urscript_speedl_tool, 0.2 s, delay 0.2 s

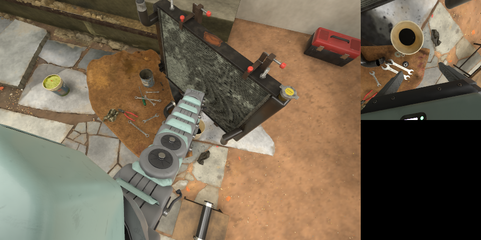R 55 1024 341, -8 96 -27, 56 -18 -81, 110. Base. Camera 1334, 0 93 36, 100 0 0

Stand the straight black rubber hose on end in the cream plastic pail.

speedl(in_tool([-0.052, 0.269, 0.148, -0.26, -0.20, -0.30]), a=5)
rq_move(0)
set_base([0.000, 0.000, 0.00])
